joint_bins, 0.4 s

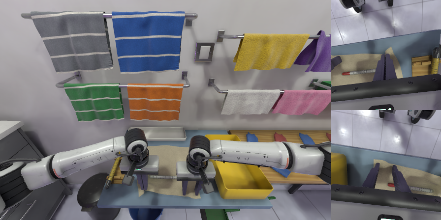R joints 76 31 -97 102 -105 79 -106, 417 -104 15, -1 1 -100, 0 100 1, 40. L joints 63 27 -76 100 -114 94 -111, 429 87 35, 0 -1 -100, 1 100 -1, 2. Torso joints 381. Base. Head 0 32. Camera 160 0 572, 85 0 -53, 0 -100 0

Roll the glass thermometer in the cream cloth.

126 127 127 126 126 126 127 80 128 128 128 128 128 128 128 0 128 128 128 128 128 128
